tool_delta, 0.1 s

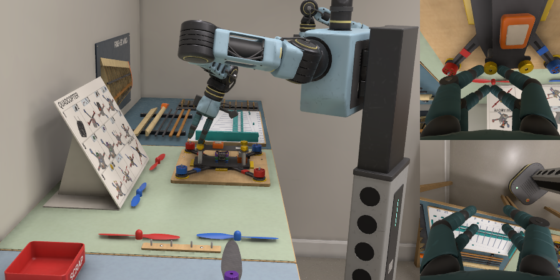R 373 255 2101, 0 100 0, 21 0 -98, 42, tips 19 -29 131, 19 29 131, -19 29 131, -19 -29 131. L -34 420 1625, -36 93 3, -10 0 -99, 19, tips 19 18 130, 19 -17 131, -19 -6 128, -19 8 128. Base. Camera 509, 1 26 97, 100 -2 0

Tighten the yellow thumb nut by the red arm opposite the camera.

R500500500500500500500t500499501i500500500m500500500r500500500 L501505500487500467507t500504500i500497500m500496500r500503500 B500500500
